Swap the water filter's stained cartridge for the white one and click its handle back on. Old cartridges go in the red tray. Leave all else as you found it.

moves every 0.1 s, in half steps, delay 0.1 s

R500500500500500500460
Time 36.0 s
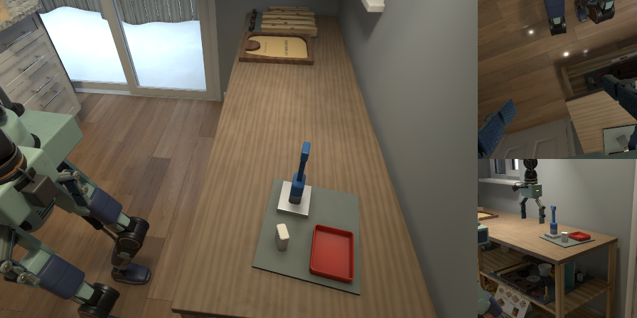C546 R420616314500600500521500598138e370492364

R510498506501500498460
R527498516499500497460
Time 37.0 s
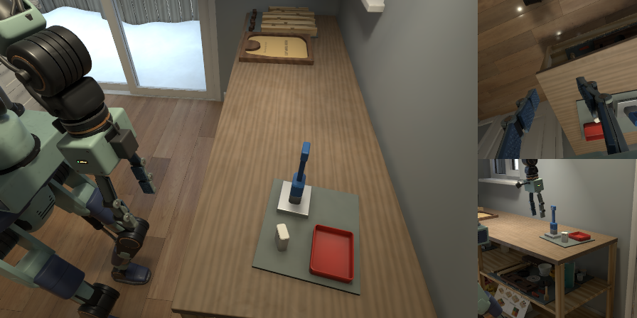C546 R453612333515599496523501597068e375493364

R595492555498502485500
R595490555498502485500
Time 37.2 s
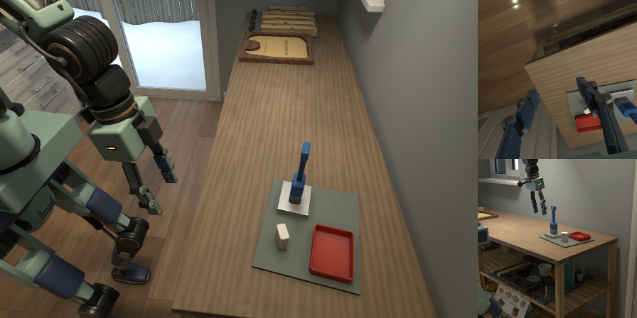C546 R463611339519598495524500597068e378493363

R594490554497502486500
R592490553497502486500
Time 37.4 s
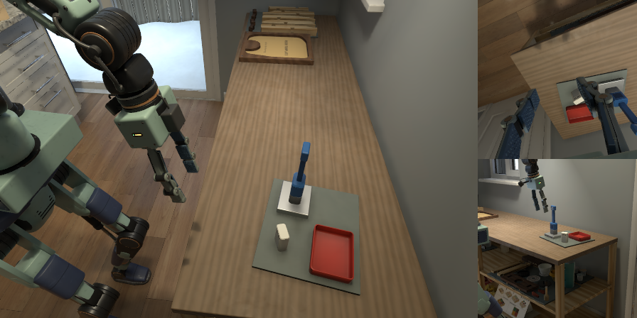C546 R474610346524597494524500597068e382494363

R594490554498502485500
R595488555498502485500
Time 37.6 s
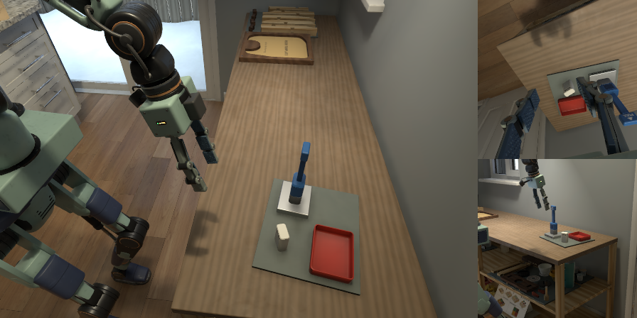C546 R484609351529596492525501597068e387495363

R594490554498500487500
R594490554497500486500
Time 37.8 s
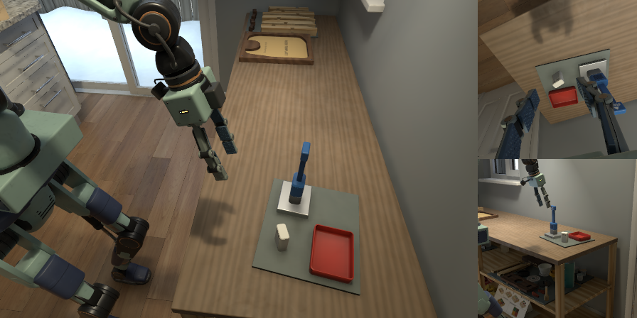C546 R494608357533594491526500597068e393497363

R594490554497502486500
R593488555497502486500
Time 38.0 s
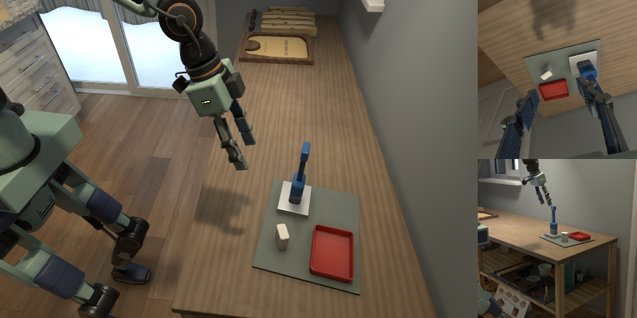C546 R504607363537592490526500596068e399500365

R592490553497502486500
R589490551497502486500
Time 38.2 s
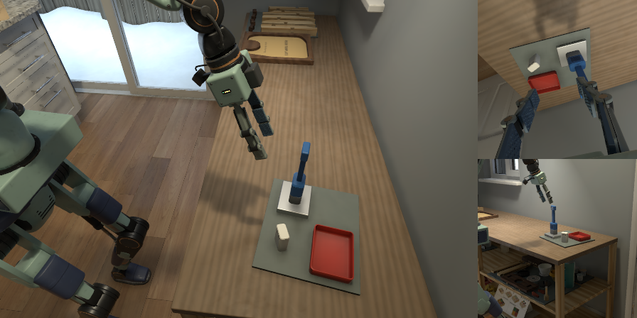C546 R514606370541590488527500596068e405503367

R577490543498500487500
R558492532499500490500
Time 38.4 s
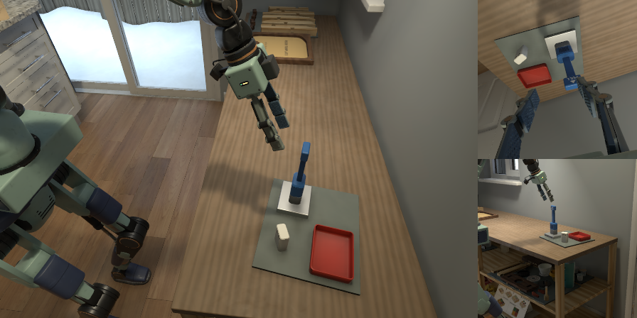C546 R521605374544589487528500596068e411506370

R532496517499500495500
R513498505
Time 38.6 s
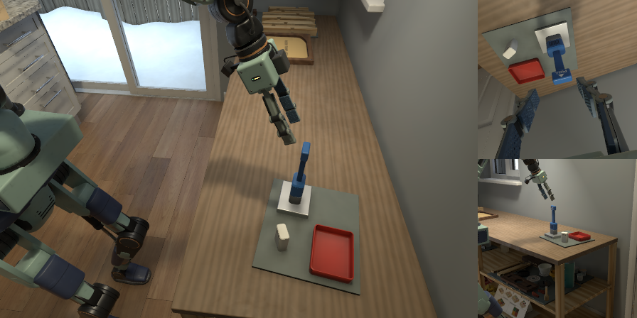C546 R529604378547587486528500596068e415509372

R503500499499500497500
hold
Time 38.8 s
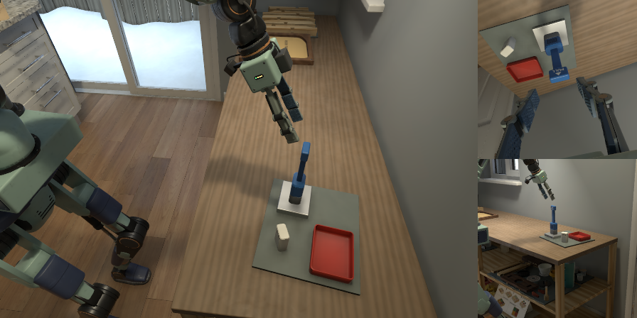C546 R530604378547587486528500596068e416509373

hold
R500502500500500500496
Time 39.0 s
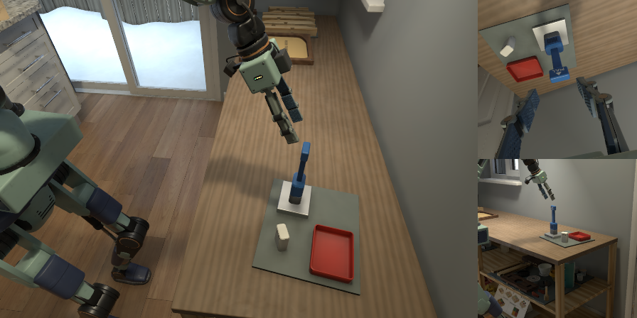C546 R530604378548587486528500596068e416509373

R510520499
R523542497
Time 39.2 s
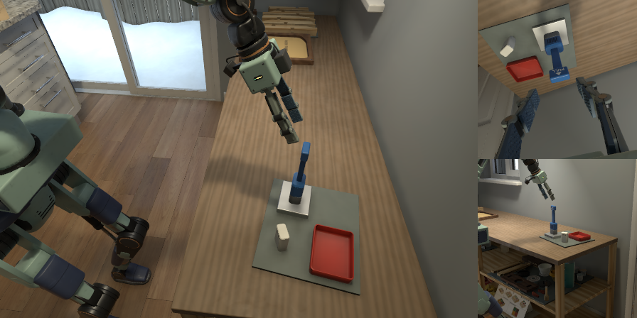C546 R530605378548587486528500596064e416509373

R534564497500502500500
R538574495500502500492
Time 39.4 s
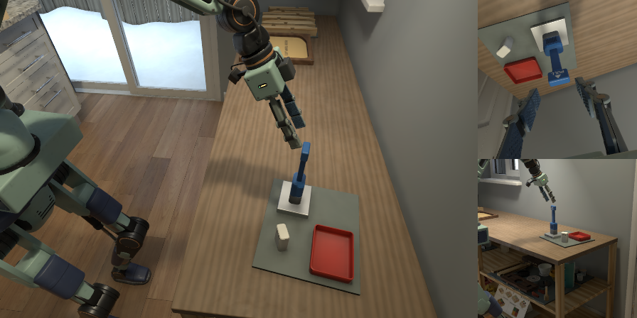C546 R533610378548587486529500596064e419512373

R534564494501500498500
R525546494
